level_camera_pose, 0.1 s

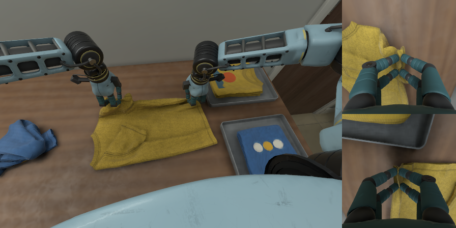R 89 504 362, -2 99 13, 25 13 -96, 0, tips 19 -10 128, 19 6 127, -19 8 128, -19 -8 128. L -208 464 325, -1 100 7, 3 -7 100, 0, tips 19 9 128, 19 -6 127, -19 -8 128, -19 8 128. Base. Head -14 60. Camera 542, 0 87 50, 100 0 0
R522626341498599513525513404000t500500500i500500500m500500500r500500500 L448616331499600507503493600000t500500500i500500500m500500500r500500500 B500500500 E500500

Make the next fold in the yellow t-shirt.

R523625339497598519525519405000t500521488i500472481m500470479r500530479 L450613325498599511490489599000t500479488i500528481m500530479r500470480 E499500
